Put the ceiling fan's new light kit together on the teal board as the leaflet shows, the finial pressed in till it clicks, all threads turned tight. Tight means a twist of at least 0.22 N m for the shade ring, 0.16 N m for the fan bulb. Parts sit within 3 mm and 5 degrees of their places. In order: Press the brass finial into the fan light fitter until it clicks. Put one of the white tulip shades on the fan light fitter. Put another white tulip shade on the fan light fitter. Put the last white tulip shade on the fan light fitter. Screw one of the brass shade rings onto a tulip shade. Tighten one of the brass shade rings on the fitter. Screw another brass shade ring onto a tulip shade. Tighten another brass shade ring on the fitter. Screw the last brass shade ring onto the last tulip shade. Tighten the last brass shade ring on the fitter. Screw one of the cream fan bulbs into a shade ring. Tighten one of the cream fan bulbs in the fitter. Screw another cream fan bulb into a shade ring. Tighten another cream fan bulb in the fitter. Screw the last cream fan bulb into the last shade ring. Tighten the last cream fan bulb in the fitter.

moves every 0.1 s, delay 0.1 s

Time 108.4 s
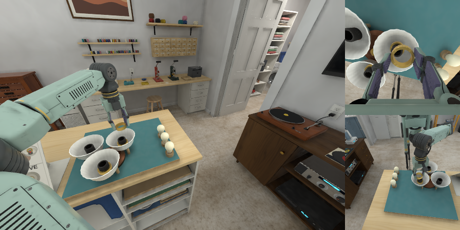C533 R434586363501600500568499573049e420544276

R464501482500445500500
R464503482499445500500e495497480
R465504482499445500500e493504482
R465507482499445500500e493505482
R466511482500446500500
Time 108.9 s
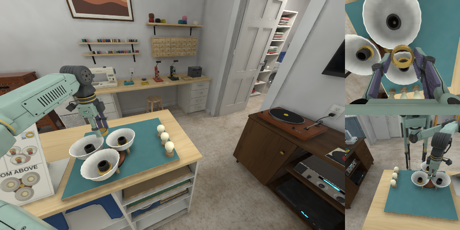C533 R415587353500600500473500596049e416544265

R469515484500447501500
R477521488500451500500
R485524492499459500500
R493516496499477500500
hold
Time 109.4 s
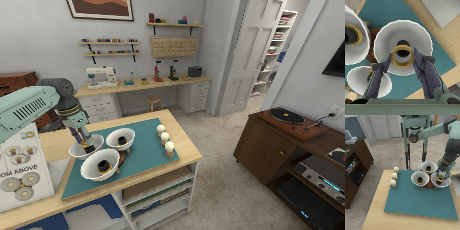C533 R400597346501600500407501537049e414544257

hold
hold
R500502501501500500500
R501504500
R501507500
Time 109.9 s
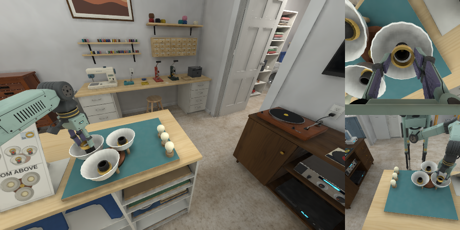C533 R400598346501600500405501530049e414544257

R500509500500500501500
R500507500
hold
R500500500
hold
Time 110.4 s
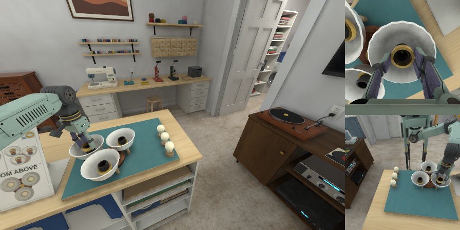C533 R400601346500600500405500530049e413545256

R500502500
R500509500
R500516500
R500515500
R500508500500503500500
R499503500500522500500
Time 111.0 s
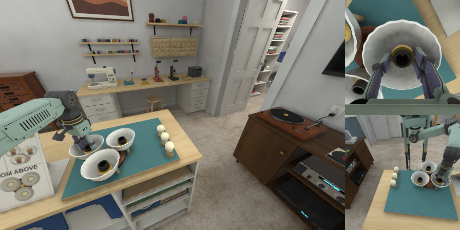C533 R400607346500600500405500530049e413547256

R499502501500543500500
R499502501500553500500
R499502501500554500500
R499502501501555500500e494516500
R499502501501555500500
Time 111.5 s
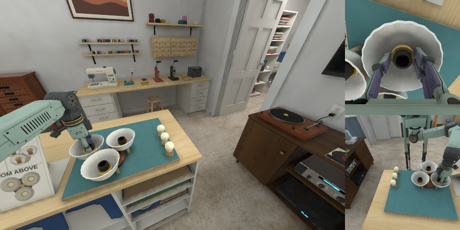C533 R400607346500600500449500586049e411552256

R499502501500554500500
R499502501501554501500
R499502501501555501500
R499502501501555500500
R500502501500555500500
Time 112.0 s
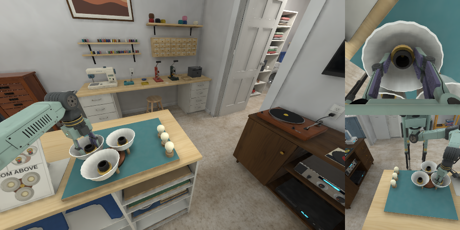C533 R400607346500600500546500589049e409558256

R500502501500555500500
R500502501501555500500
R500502501501555500500
R500502501500556500500
R500502501500556500500
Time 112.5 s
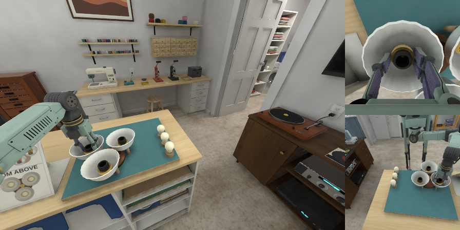C533 R400607346500600500600500508049e408562257

R500501501500554500500
R500501501500555500500e501497499
R500501501501555500500
R500501501501556501500
R500501501500554501500
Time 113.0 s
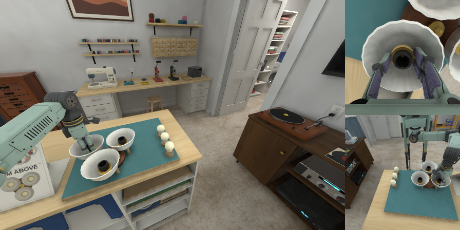C533 R400607346500600500558500419049e407564257

R500501501500555501500
R500501500501554500500e501493497
R499501500501555500500
R499501500501554501500
R499501501501553501500
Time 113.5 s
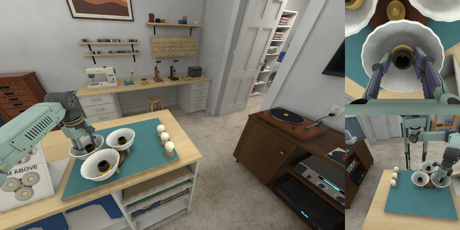C533 R400608346500600500461500408049e407563257

R499501501501554500500
R499501501500550500500
R499501501501532500500
R499501501501513500500
hold
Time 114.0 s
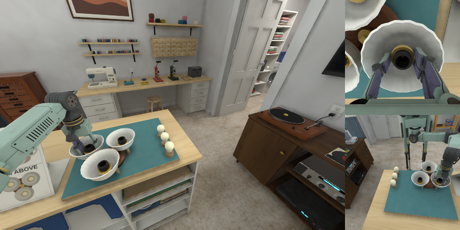C533 R400608346500600500404500471049e407566258

hold
R499501501500499500510
R499501501500499500507
hold
hold
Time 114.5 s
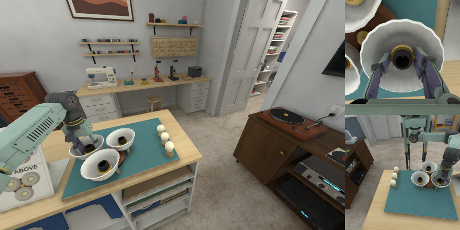C533 R400608346500600500404500472055e407566258

R500499500501496500500
R500500500500477500500
R500500500500456500500
R500499500500445500500
R500499499500445499500
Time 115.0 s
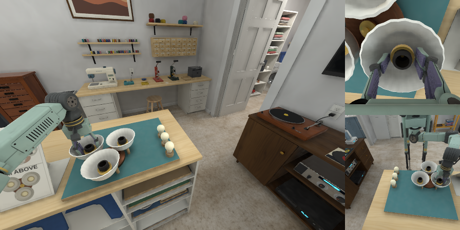C533 R400608346500600500413500450056e407565257

R500500500500444499500
R500500500500444500500
R501500500500444500500
R500500500500444500500
R500499500500444500500
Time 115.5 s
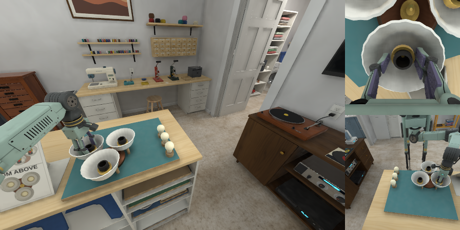C533 R400608346500600500508500400056e408561257

R500499500500445499500
R500500500500443499500
R500500500500443500500
R500500500500444500500
R500499500500444500500
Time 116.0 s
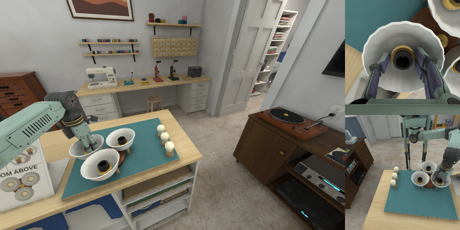C533 R400607346500600500586500448056e409556256

R500499500500445500500
R500500500500446500500
R500500500500444500500e501498499
R500500499500444500500
R500500500500445499500e501497499
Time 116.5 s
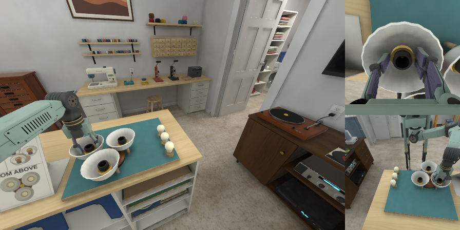C533 R400607346500600500582500558056e411552256

R500499500500445500500e499503499
R500500500500445500500
R500500500500449500500
R500499500500468500500
R500500500500488500500
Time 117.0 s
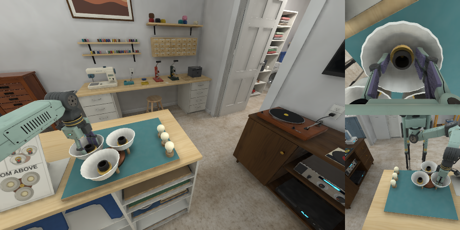C533 R400607346500600500504500600056e411550256

hold
R500500500500500500487
hold
hold
hold
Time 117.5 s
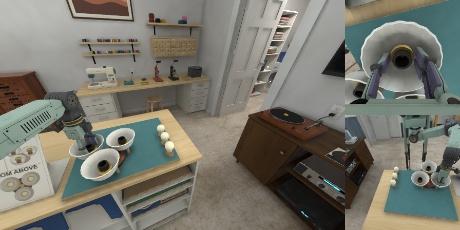C533 R400607346500600500484500599051e412549256

hold
hold
hold
R500500501500500500490
R500500501500504500500
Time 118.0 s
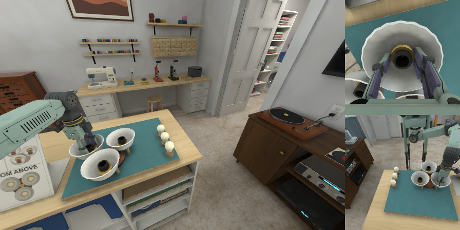C533 R400607346500600500484500599049e412549256

R500500501501523500500
R500500501501544500500
R500500501500553500500
R500500501500554500500
R500500501501555500500
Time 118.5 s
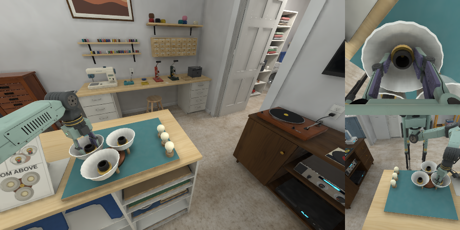C533 R400607346500600500545500589049e411553256

R500500501501556500500
R500500501500556500500
R500500501500557500500
R500500501501556500500
R500500501501555500500
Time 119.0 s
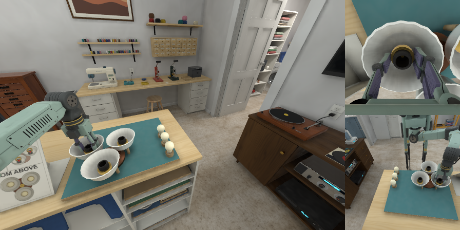C533 R400607346500600500599500516049e409558257

R499500501501555500500
R499500501500557500500
R500500501500556500500
R500500501501556500500
R500500501501556500500
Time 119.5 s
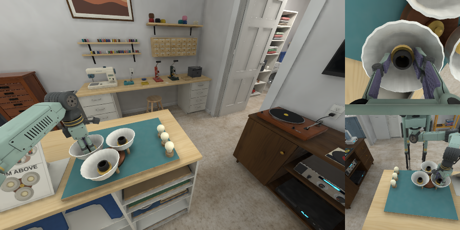C533 R400607346500600500557500418049e408563257

R500500501500557501500e500501500
R499500501501556501500e501494498
R499500501501556500500
R499500501501555500500
R500500501501555501500
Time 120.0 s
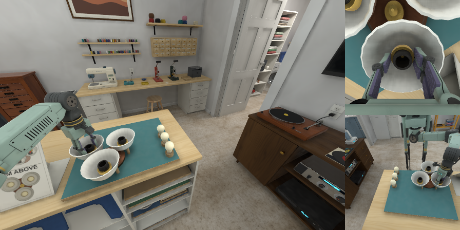C533 R400608346501600500458500409049e407563257

R500500501501556501500
R500500501501552500500
R499500501501534500500
hold
hold
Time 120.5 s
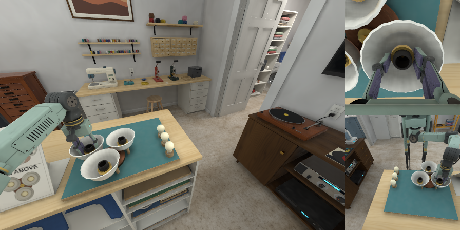C533 R400608346500600500405500467049e407566258

hold
R500500501501500500510
R500500501501500500507
hold
hold
R500500500500487500500
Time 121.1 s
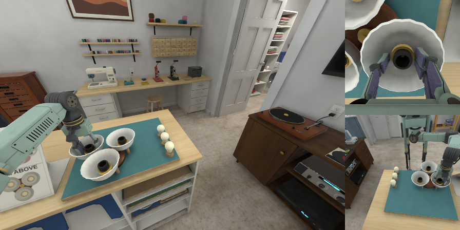C533 R400608346500600501405500468056e407567258

R500500500500465500500
R500500500500451500500
R500500500500445499500
R500500499500443499500
R499500499500443500500
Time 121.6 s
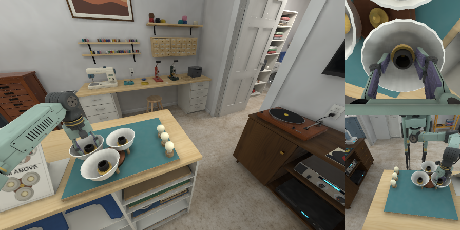C533 R400608346500600501443500418056e407564257

R500499500500444500500
R501500500500445499500
R500500500500444499500
R499500500500444500500
R500500500500444500500
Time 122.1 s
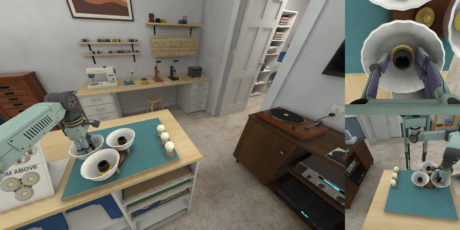C533 R400608346500600500543500410056e408560256

R500500500500445500500
R500500500500444500500
R500500500500444499500
R500499500500445499500
R500500500500444500500
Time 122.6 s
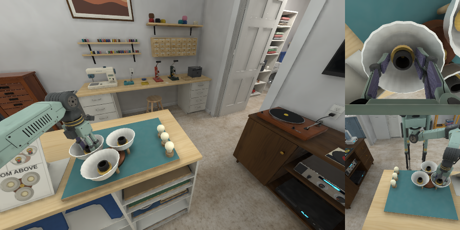C533 R400608346500600500600500492056e410555256

R500500500500445500500
R500500500500445500500e500499499
R500500500500445500500
R500500500500445500500e501497499
R500499500500443500500e500501500
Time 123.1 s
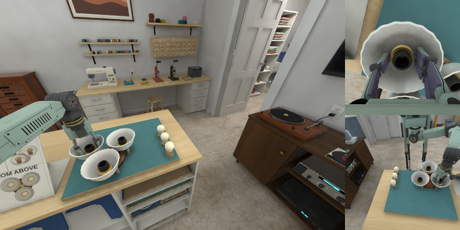C533 R400608346500600500566500575056e411552256

R500500500500444499500e499504500
R500501500500457499500
R500500500500479500500
hold
hold
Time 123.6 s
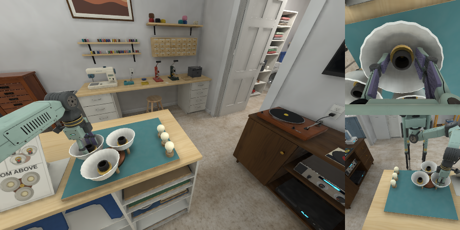C533 R400608346500600500480500598056e411551256

R500500500500500500487
hold
hold
hold
hold
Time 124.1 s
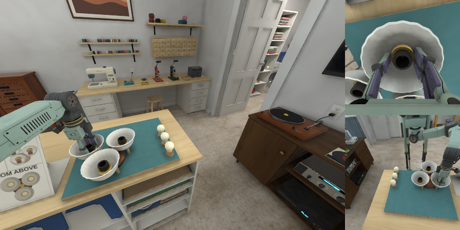C533 R400608346500600500479500598050e411551256

hold
R500500501500501500490
hold
R500500501500512500500
R500500501500534500500
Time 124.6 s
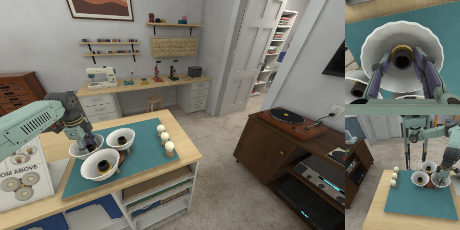C533 R400607346500600500479500598050e411551256

R500500501500550500500
R500500501500555500500
R500500501501556500500
R500500501501557500500
R500500501500557500500
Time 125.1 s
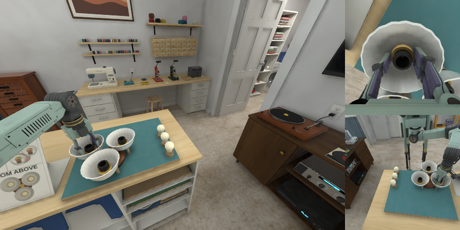C533 R400608346500600500550500587049e409556256

R500500501501556500500
R500500501501556500500
R500500501501557501500
R500500501500557501500
R500500501500555501500
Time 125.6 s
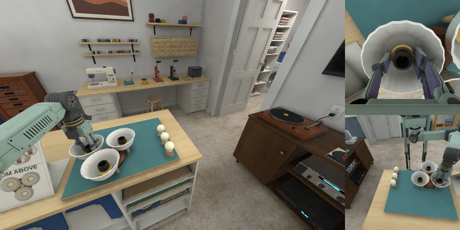C533 R400608346500600500599500490049e408561256

R500500501501556500500
R500500501501556500500
R500500501501555501500
R500500501501554501500e500499499
R500500501501554500500e501495498
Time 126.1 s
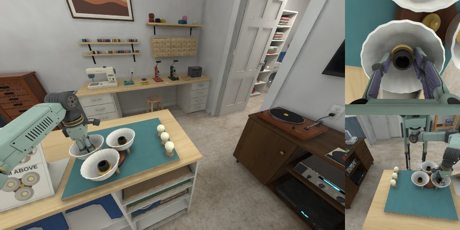C533 R400608346500600500542500409049e407565257

R500500501501556500500
R500500501501556500500
R500500501501556500500
R500500501501555500500
R499500501501555500500
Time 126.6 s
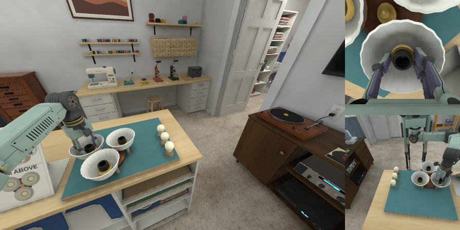C533 R400608346500600499444500417049e407565258

R499500501501543500500
R499500501501520500500
hold
hold
R499500501501500500510
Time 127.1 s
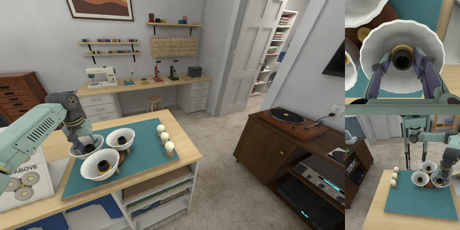C533 R400608346500600500407500463049e407567258

R499500501501500500507
hold
hold
R501500499500496500500
R501500499500477499500
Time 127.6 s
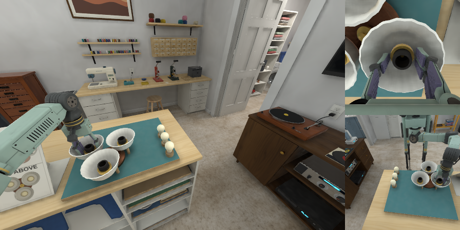C533 R400608346500600500407500463057e407567258

R500500500500456499500
R499500500500445500500
R500500500500444500500
R500500500500445500500
R500500500500445500500
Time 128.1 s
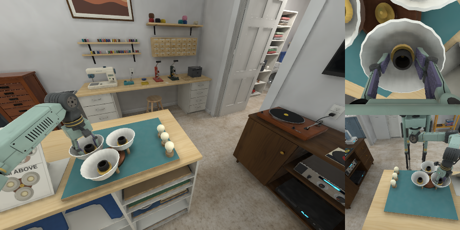C533 R400608346500600500458500409057e407565257

R500500500500445499500
R500500500500444499500
R500500500500445500500
R500500500500445500500
R500500500500445500500
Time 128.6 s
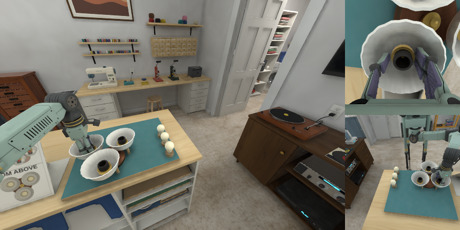C533 R400608346500600500548500412057e408560257

R500500500500445500500
R500499500500445500500
R500500500500444499500
R500500500501444500500
R500500500500444500500
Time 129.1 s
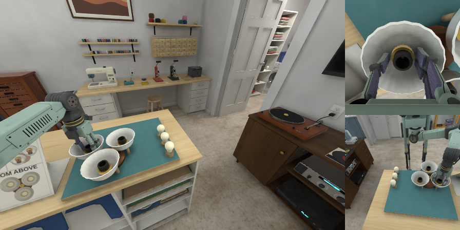C533 R400608346500600500600500507057e410555256

R500500500500444499500
R500500500500444499500e502493500
R500500499500444500500e499501499
R500500500500445500500
R500500500500445500500e501497500
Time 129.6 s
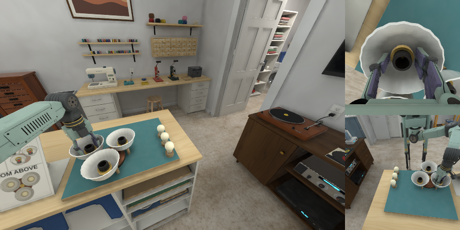C533 R400608346500600500544500590057e411552256

R500499500500447500500e499503500
R500500500500468500500
R500501500500488500500
hold
R500500500500500500487
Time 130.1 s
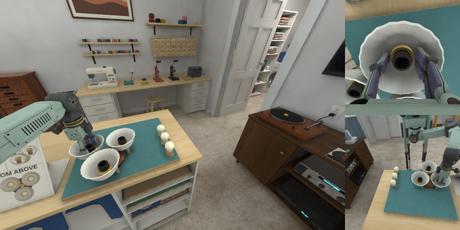C533 R400608346500600500475499597057e411552256

hold
hold
hold
hold
hold
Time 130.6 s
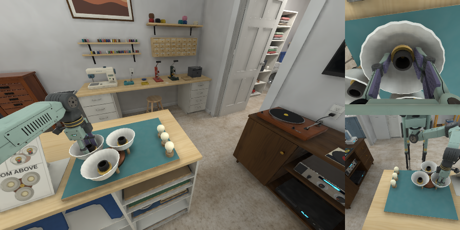C533 R400608346500600500475500597050e411552256

R500500501500500500490
hold
R500500501500504500500
R500500501500523500500
R500500501500544500500
